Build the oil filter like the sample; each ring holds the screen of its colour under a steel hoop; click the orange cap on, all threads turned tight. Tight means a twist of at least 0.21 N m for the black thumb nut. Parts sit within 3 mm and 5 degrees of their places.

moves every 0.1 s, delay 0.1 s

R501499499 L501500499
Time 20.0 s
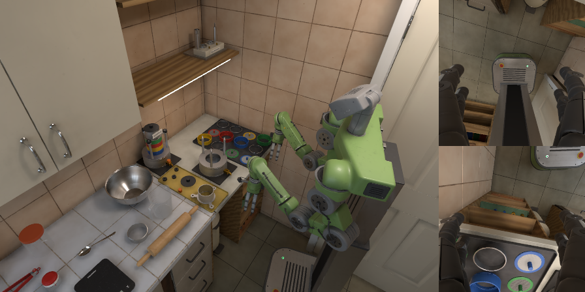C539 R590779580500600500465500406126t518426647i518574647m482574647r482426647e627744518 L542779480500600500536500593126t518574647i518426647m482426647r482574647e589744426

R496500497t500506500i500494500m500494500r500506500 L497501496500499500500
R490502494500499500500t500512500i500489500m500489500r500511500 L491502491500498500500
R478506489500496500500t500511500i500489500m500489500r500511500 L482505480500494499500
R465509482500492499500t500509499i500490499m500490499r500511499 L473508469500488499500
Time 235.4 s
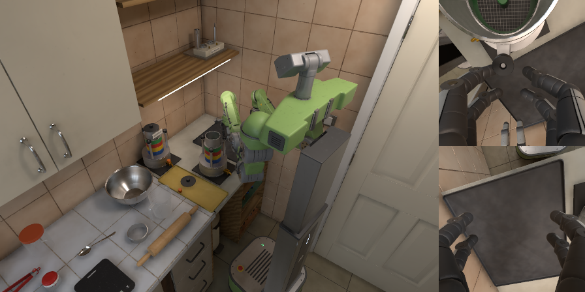C539 R557756605500600500424500435106t519439646i518561646m482561647r482439647e592719541 L509745577500600500460500592036t518522646i518470648m482479646r482521646e523700503

L484500497500501500500i500510498
L496500486i500511497
L509499474i500511498
L515499480i500502500r500500501
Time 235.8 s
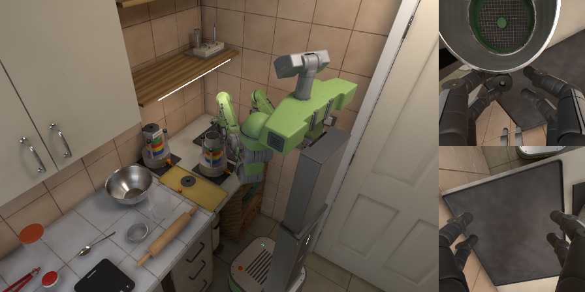C539 R556756605501600500424501435106t519439646i518561646m482561647r482439647e592719541 L505745573500600500460500592028t518523646i518479646m482478646r482522646e523702498

L514498494i500497501
L513499503m500499500
L515500505
L517500502t499493499
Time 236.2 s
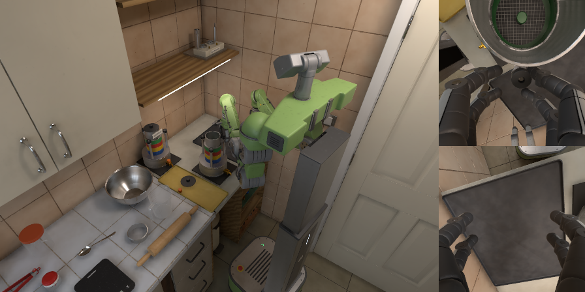C539 R556756604500600500424501435106t519439646i518561646m482561647r482439647e592719541 L509745570499600500460500592034t519529647i518479646m482478646r482522647e524702497

L516499500t499491499r500501500
L506499511t500489498
Re499501501 L493499523t500489498e493490526
L486499516t500496499
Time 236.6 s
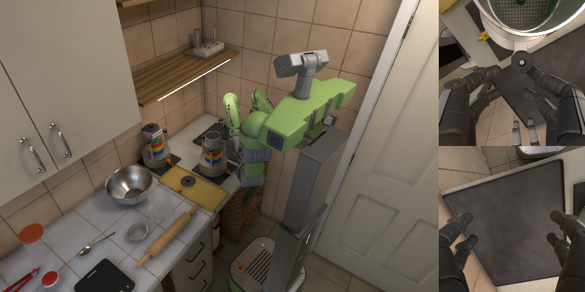C539 R557756604500600500424500435106t519439646i518561646m482561647r482439647e593719541 L514745575500600499461500592028t518521646i518478646m482477646r482523647e525700503

L486500502t500502500
L486500494t500504501m500500501
L484500493
L483500496i500508499
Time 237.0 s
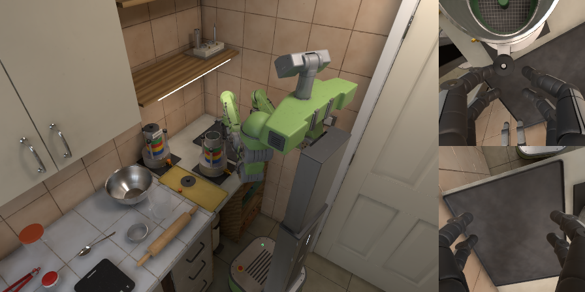C539 R556756605500600500424500435106t519439646i518561646m482561647r482439647e592719541 L510745577500600499460501592034t518521646i518471647m482477646r482523647e523699503

L485500497i500510499
L496499486i500511499
L509499474i500510498
L515499480i500502499
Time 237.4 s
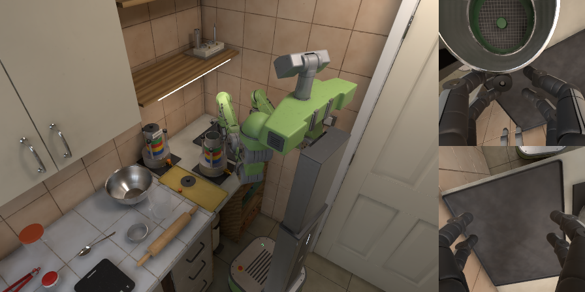C539 R556756605501600500424500435106t519439646i518561646m482561647r482439647e592719541 L505745573500600500460500592028t518523647i518479647m482477647r482523647e523701498

L514499494i500498500
L513499503i500496501
L515500505t499496499
L517500502t499493498
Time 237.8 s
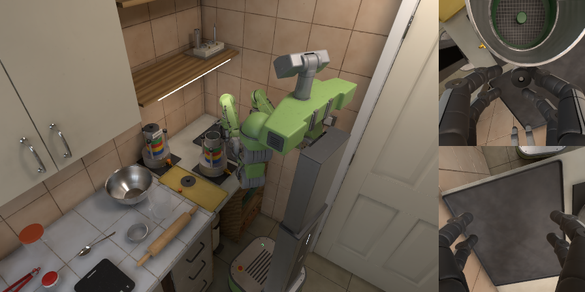C539 R556756604500600500424501435106t519439646i518561646m482561647r482439647e592719541 L510745571499600500460500592035t519529648i518478647m482477647r482523647e525701498

L516500500t499491498i500499500
L506500511t499489497
L493499523t500489497
L486499516t500496499
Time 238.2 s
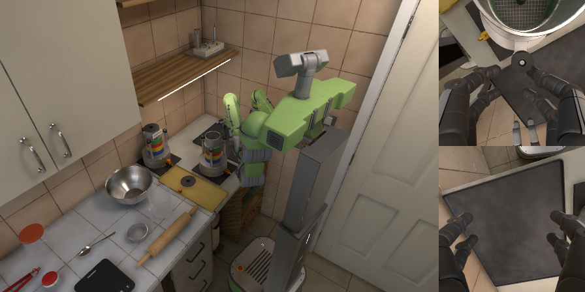C539 R557756604500600500424500435106t519439646i518561646m482561647r482439647e593719541 L514745575500600499461500592028t518521646i518477647m482477647r482523647e525700503

L486500502t500502501
L486500494t500504501
L484500493i500504499
L483500496i500508499
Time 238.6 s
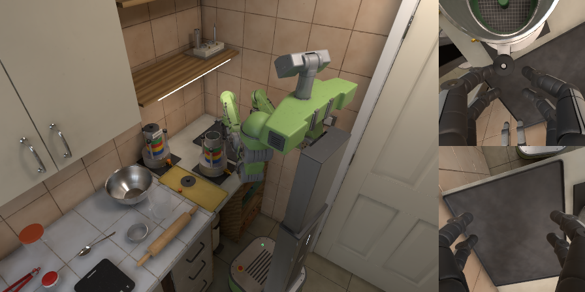C539 R556756604500600500424500435106t519439646i518561646m482561647r482439647e592719541 L509745577500600499460501592036t518522646i518470648m482477647r482523647e523700503

L485500497i500510498
L496500486i500511498
L509499474i500510498
L515499479i500503500
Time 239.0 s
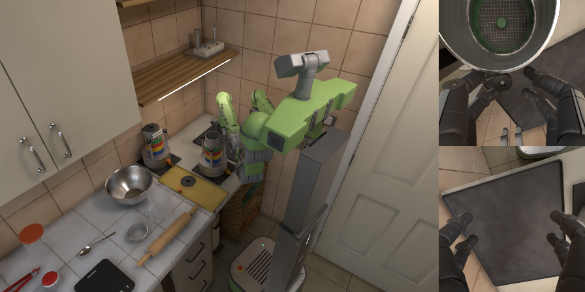C539 R556756604500600500424501435106t519439646i518561646m482561647r482439647e592719541 L505745574500600500460500592030t518523646i518477647m482477647r482523647e522700501

L514498494i500498501
L513499503t500499500
L515500505i500497500
L517500502t499493499
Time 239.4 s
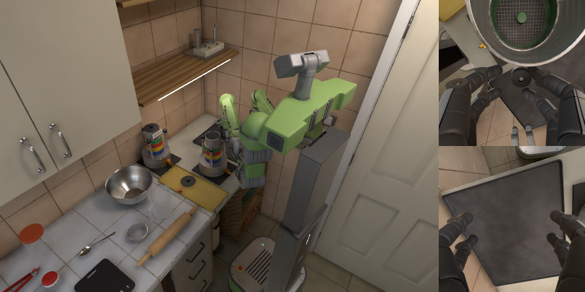C539 R556756604501600500424501435106t519439646i518561646m482561647r482439647e592719541 L510745571500600500460500592035t519530648i518478647m482477647r482523647e525702498

L518500498t499490498
Lt499488498
L506499495t500488498
Lt500490498
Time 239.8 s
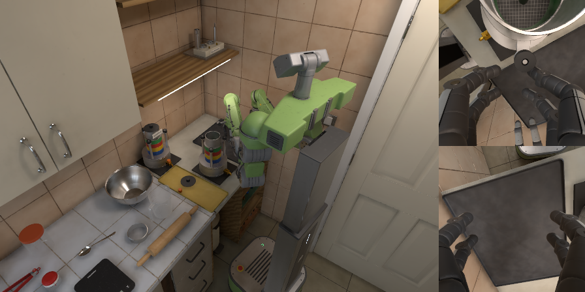C539 R556756605500600500424500435106t519439646i518561646m482561647r482439647e592719541 L515745572500600500461500592033t518527647i518477646m482477647r482523647e526702497

L498500497t500492498
Lt501494498
L496500501t501495498
L491500514t501497498
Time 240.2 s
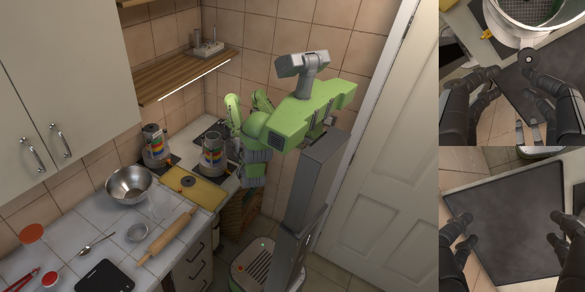C539 R556756604500600500424500435106t519439646i518561646m482561647r482439647e592719541 L516745571500600500461500592026t517519646i518477646m482477647r482523647e526702498

L485499525t501499499
L483498517t501503500
L486499502t501505501
L487500493t500505502
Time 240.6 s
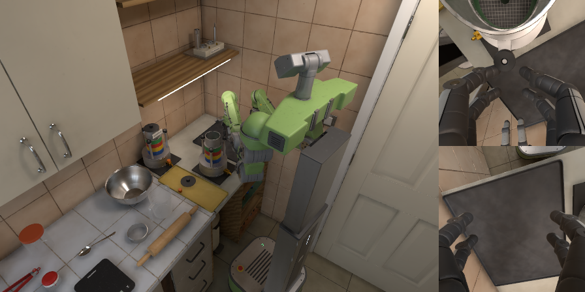C539 R556756605500600500424500435106t519439646i518561646m482561647r482439647e592719541 L511745578501600499460501592029t519518645i518473647m482477647r482523647e524700504

L485500492i500507499
L483499496i500509499
L485499498t500501500i500510499
L496500486i500511498
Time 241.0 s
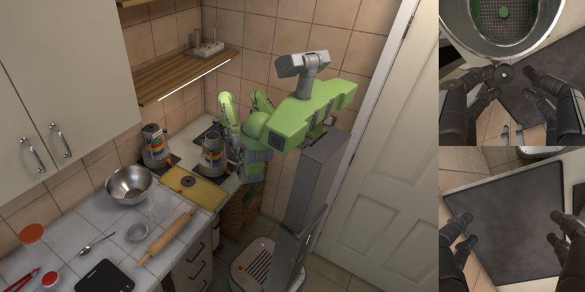C539 R556756604500600500424501435106t519439646i518561646m482561647r482439647e592719541 L506745576500600500460501592035t518522647i518471648m482477647r482523647e522700503

L508499474i500510498
L514499480i500504499
L514498494i500498500
L513499503i500496501
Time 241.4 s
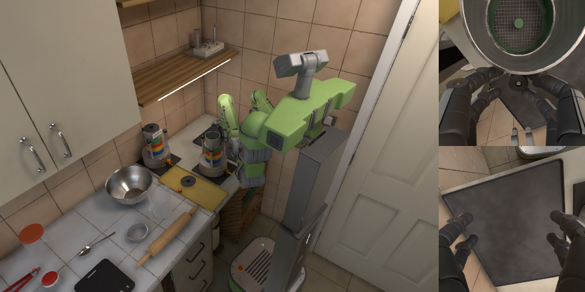C539 R556756605500600500424500435106t519439646i518561646m482561647r482439647e592719541 L508745570500600500460500592026t519523647i518481646m482477647r482523647e524702496

L515500505
L517500502t498493499
L517500501t498491498
L506500511t499489498
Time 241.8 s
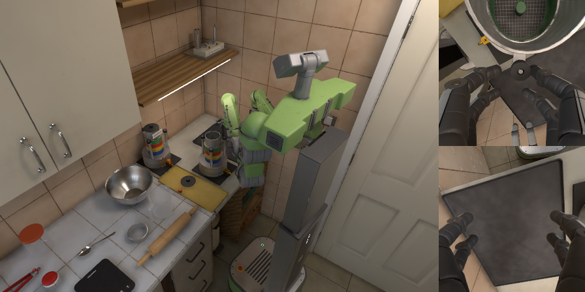C539 R556756605501600500424501435106t519439646i518561646m482561647r482439647e592719541 L513745572500600500460500592036t519530648i518478647m482477647r482523647e526702498

L493499523t500489498
L486499517t500496499
L486500503t500502501
L486501494
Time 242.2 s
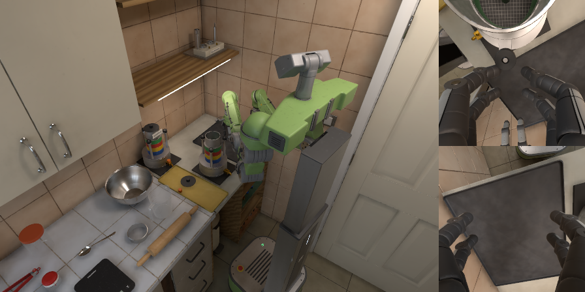C539 R557756604500600500424500435106t519439646i518561646m482561647r482439647e592719541 L512745578500600499461501592027t518519646i518476647m482477647r482523647e524700505

L484500492
L482500496t501502500i500508499
L484500497i500510498
L496500486i500511498
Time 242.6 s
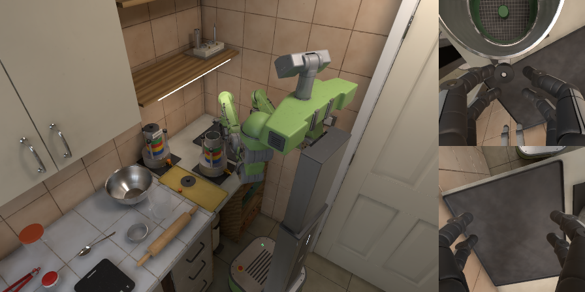C539 R556756604500600500424501435106t519439646i518561646m482561647r482439647e592719541 L506745576500600499460501592036t518523647i518471648m482477647r482523647e521700503

L509499474i500510497
L515499479i500502499
L514498494i500498501
L512499503i500496501
